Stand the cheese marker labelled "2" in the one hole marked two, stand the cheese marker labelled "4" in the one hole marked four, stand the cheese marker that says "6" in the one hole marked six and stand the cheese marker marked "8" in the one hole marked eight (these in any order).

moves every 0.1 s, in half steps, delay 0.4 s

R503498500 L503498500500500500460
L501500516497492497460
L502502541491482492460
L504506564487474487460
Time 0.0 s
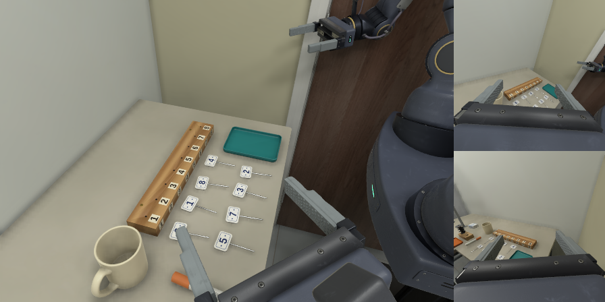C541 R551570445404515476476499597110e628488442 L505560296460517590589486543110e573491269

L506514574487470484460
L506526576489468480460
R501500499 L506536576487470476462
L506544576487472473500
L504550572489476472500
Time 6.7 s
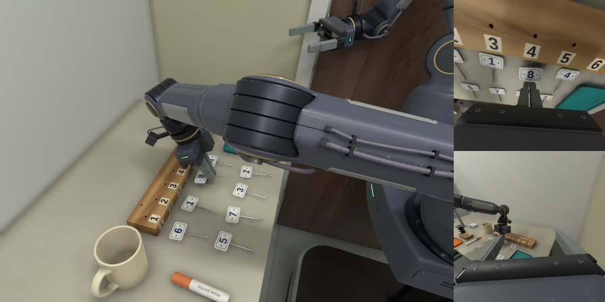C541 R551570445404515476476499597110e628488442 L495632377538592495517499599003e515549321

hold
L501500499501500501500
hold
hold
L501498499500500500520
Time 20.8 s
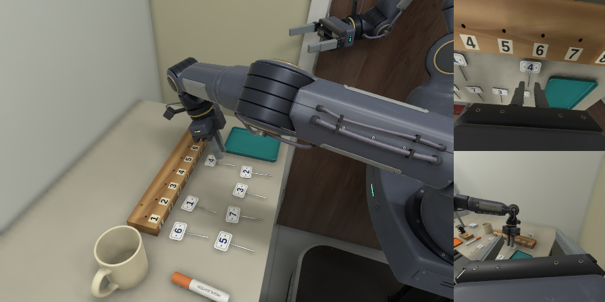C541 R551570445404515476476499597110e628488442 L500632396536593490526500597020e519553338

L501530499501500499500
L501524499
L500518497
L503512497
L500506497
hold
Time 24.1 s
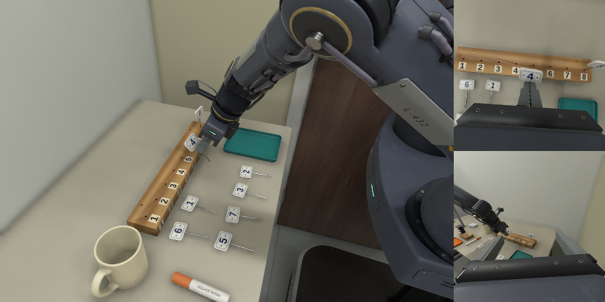C541 R551570445404515476476499597110e628488442 L486619386455588513527500596002e527516322

L470498487511500540500
L472500489511500540500
L473502493511502540500
L477506494509502537500
L479508499509500528500
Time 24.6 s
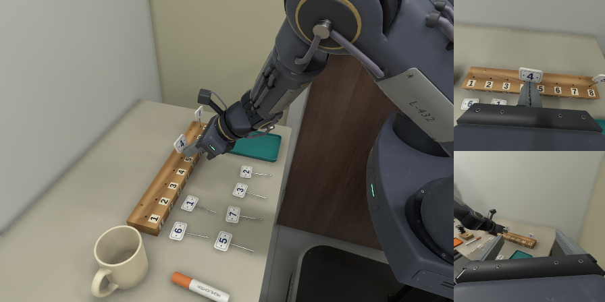C541 R551570445404515476476499597110e628488442 L478618382429567520527501596002e529515323

L483510500506500517500
L489506500503500508500
hold
hold
hold
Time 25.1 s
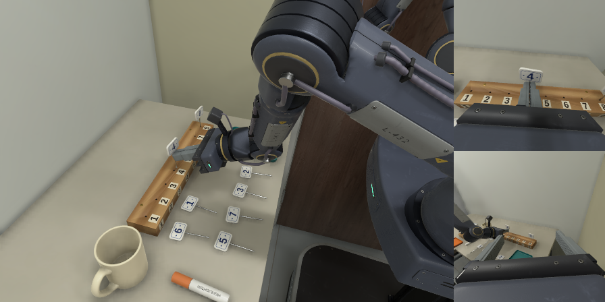C541 R551570445404515476476499597110e628488442 L472620381413542525527500596002e522528325

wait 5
L501500499
L501504499
L501506499
L500506497
L500504497
L501504499
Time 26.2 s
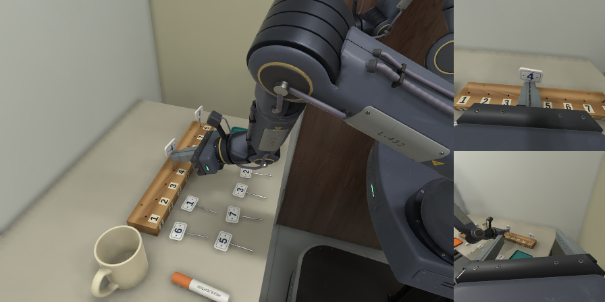C541 R551570445404515476476499597110e628488442 L471621381412540525528501596002e521530325

L501506499
L501510499
L501510499
L503510497
L503510497
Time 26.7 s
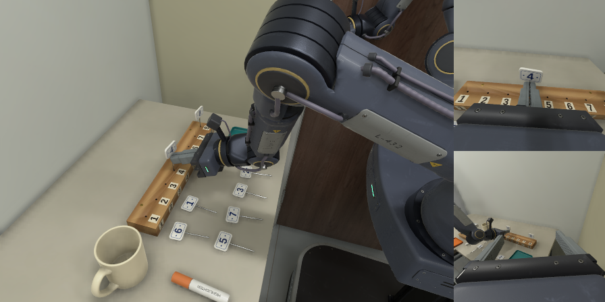C541 R551570445404515476476499597110e628488442 L470622381412539525528501596002e520532326

L501510499
L501508499
L501506499
L501504499
L501502499
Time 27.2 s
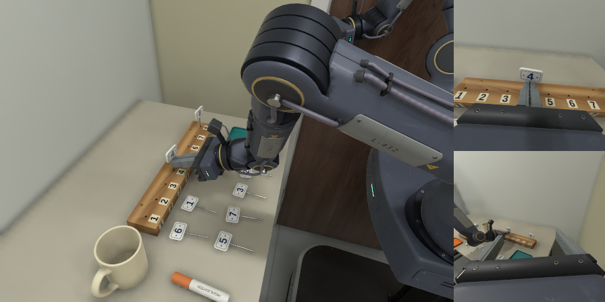C541 R551570445404515476476499597110e628488442 L471626381412540525528501596002e519534326

hold
hold
L501500499500500500518
hold
hold
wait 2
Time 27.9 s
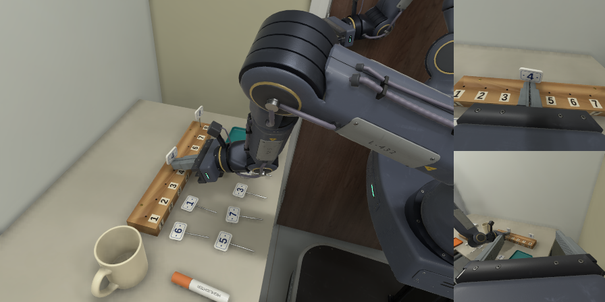C541 R551570445404515476476499597110e628488442 L471627381412539525528501596002e519536327

hold
L510496493499500496500
L530496484497500486500
L542496474494500477500e513456482
L538496467493498470500e518444476
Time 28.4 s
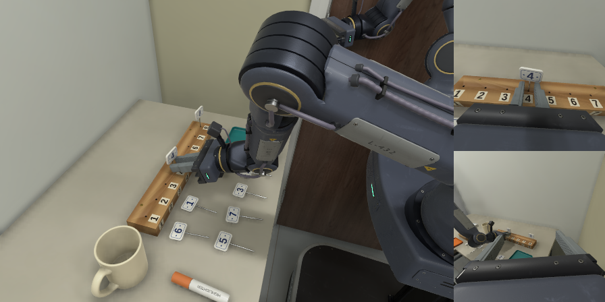C541 R551570445404515476476499597110e628488442 L471627381412540525528501596020e519536327

L530496465493498465500
L527496462491498460500
L524496459491498460500
L520494458490498462500
L517496455490498462500
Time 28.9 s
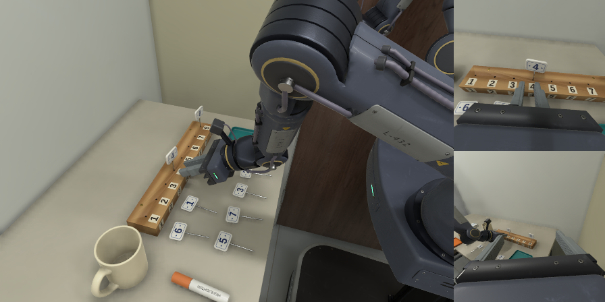C541 R551570445404515476476499597110e628488442 L478627375420555522527500596020e521528323

L514496455491498463500
L511496455493498465500
L508496458493498467500e514480483
L506496460491498469500e496500453
L507500456491498466500
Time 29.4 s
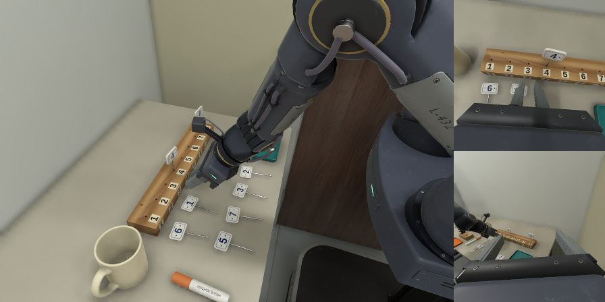C541 R551570445404515476476499597110e628488442 L483626365444581515525499597020e529513316

L508502455491500463500
L508502455491500460500
L507504456491500460500
L506506460491498460500
L504506465491498460500
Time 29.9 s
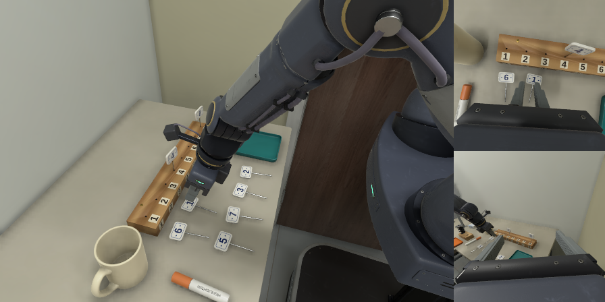C541 R551570445404515476476499597110e628488442 L484625354469595508523499597020e531510308

L503508469493500462500
L501512470491500463500
L500514475490498465500
L500516480490498465500
L501516487493498470500
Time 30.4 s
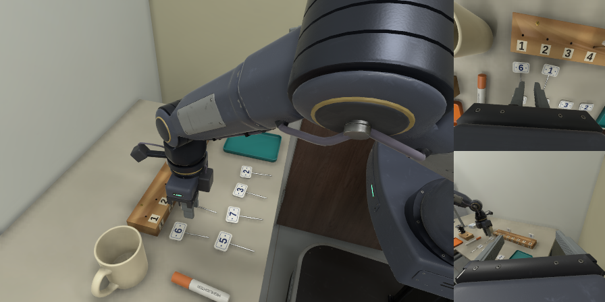C541 R551570445404515476476499597110e628488442 L485627344504600501522499598020e525520296

L501516493494500477500
L503510497496500487500
hold
hold
hold
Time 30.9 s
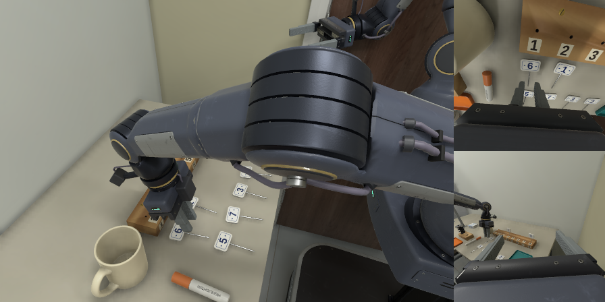C541 R551570445404515476476499597110e628488442 L485631339533594494520499598020e518534298

hold
L501514499
L501526499
L501530499
L500526500
L501518499
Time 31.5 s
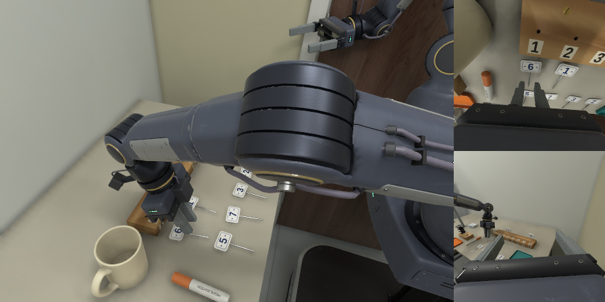C541 R551570445404515476476499597110e628488442 L485632339536593492521500598020e516538300

L501512499
hold
hold
L501500499500500500480
hold
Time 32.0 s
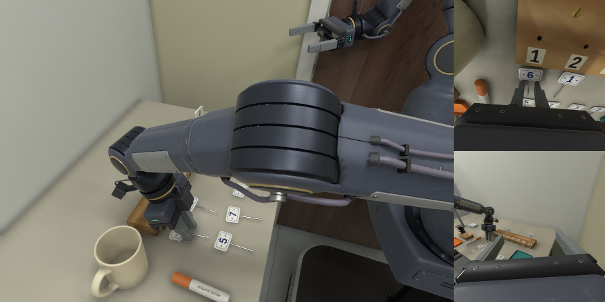C541 R551570445404515476476499597110e628488442 L485639339537593492521500598020e515542301

hold
hold
hold
hold
hold
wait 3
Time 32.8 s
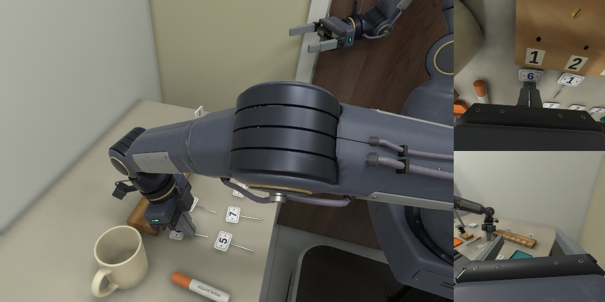C541 R551570445404515476476499597110e628488442 L485639339537593492521500598002e515543301

L501480507503500508500
L503460514506502520500
L501452524507502530500
L502458533510502535500
L500464542510502538500
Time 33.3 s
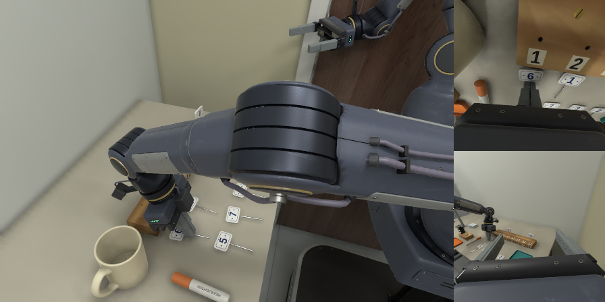C541 R551570445404515476476499597110e628488442 L485639339537593492520500598001e515543301

L502466549510500538500
L500468557510500538500
L500470562509502540500
L499474566509502540500
L499476572509502540500
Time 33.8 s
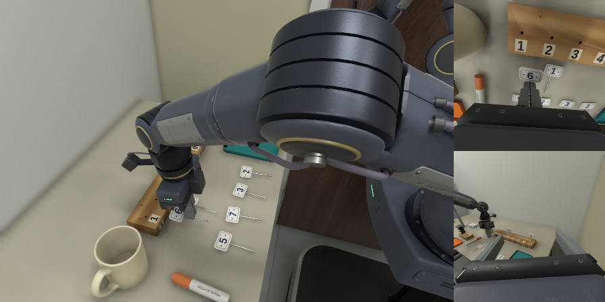C541 R551570445404515476476499597110e628488442 L485629346511599499522499598002e521526298

L499480572510500538500
L497482574510500538500
L496482575509502540500
L495486574509502540500
L496488572509500540500
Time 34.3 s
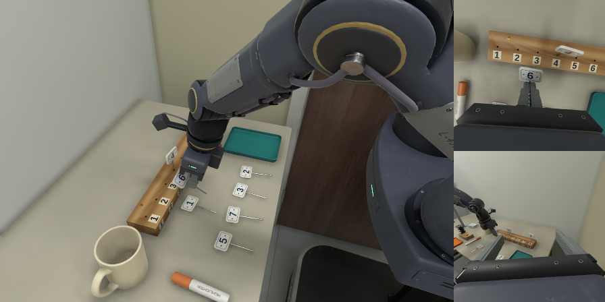C541 R551570445404515476476499597110e628488442 L484622362477597507524499597002e528513308

L496492572510500538500
L493494569511502540500
L489496562510502541500
L490498558511502540500
L489500551511500540500
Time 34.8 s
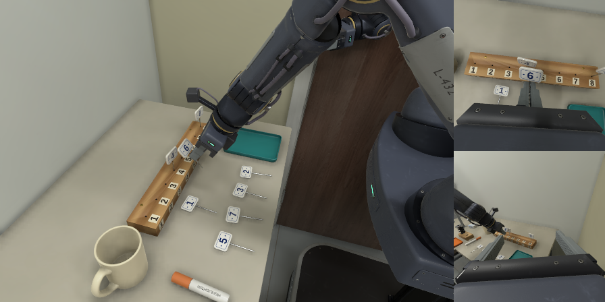C541 R551570445404515476476499597110e628488442 L483619382446583515525499597002e537508332

L487502544510502538500
L487504535509502537500
L486508523507502527500e499548541
L486510514506500517500
L492506506503500508500
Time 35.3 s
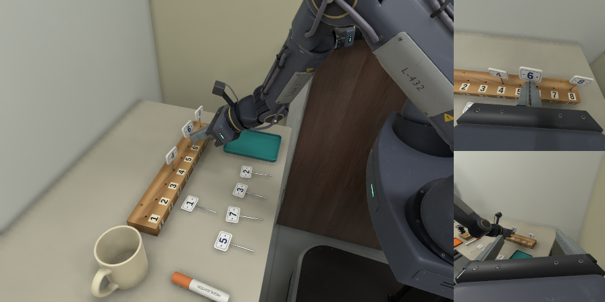C541 R551570445404515476476499597110e628488442 L481619398421558522527500596002e538517347

hold
L500498497
hold
hold
hold
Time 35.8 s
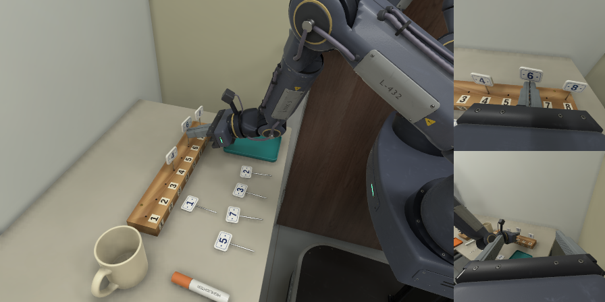C541 R551570445404515476476499597110e628488442 L478621405411539525527500596002e537528356

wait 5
L501500499
L503502497501500504500
L504504499503500506500
L503506497
L503506497
L500506497
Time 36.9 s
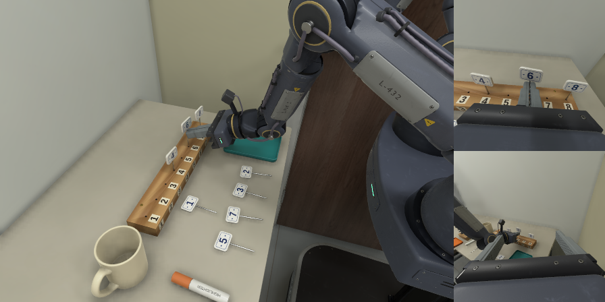C541 R551570445404515476476499597110e628488442 L478621405411539525527500596002e537528356

L500506497
L501508499
L503510497
L501510499
L500510497
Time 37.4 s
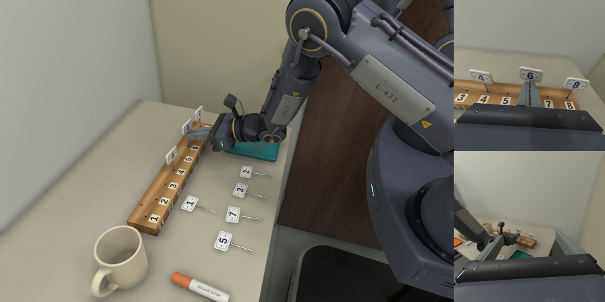C541 R551570445404515476476499597110e628488442 L478623405410536526527500596002e537530357

L500510497
L500508497
L501506499
L503504497
hold
